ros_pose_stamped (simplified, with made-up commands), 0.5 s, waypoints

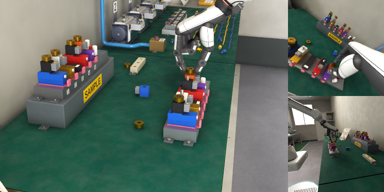R 506 65 120, 1 2 -100, 100 2 1, 9, tips 23 45 177, 23 87 178, 9 63 98, -14 59 88, -31 58 79. Base. Camera 350 1157 517, 24 -88 -41, -96 -27 2
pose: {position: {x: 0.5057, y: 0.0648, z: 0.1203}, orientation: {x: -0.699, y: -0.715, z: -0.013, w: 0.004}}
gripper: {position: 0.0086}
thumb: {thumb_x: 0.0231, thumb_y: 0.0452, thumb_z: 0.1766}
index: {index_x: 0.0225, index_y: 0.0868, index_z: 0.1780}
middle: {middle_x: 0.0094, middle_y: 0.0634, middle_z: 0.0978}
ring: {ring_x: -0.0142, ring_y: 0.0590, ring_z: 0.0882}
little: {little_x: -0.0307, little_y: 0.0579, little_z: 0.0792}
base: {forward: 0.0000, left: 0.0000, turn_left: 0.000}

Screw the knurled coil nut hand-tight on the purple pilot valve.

pose: {position: {x: 0.5048, y: 0.0658, z: 0.1212}, orientation: {x: -0.699, y: -0.715, z: -0.013, w: 0.004}}
gripper: {position: 0.0096}
thumb: {thumb_x: 0.0057, thumb_y: 0.0463, thumb_z: 0.1766}
index: {index_x: 0.0376, index_y: 0.0857, index_z: 0.1781}
middle: {middle_x: 0.0094, middle_y: 0.0634, middle_z: 0.0973}
ring: {ring_x: -0.0143, ring_y: 0.0589, ring_z: 0.0885}
little: {little_x: -0.0308, little_y: 0.0580, little_z: 0.0784}
base: {forward: 0.0003, left: 0.0001, turn_left: 0.000}
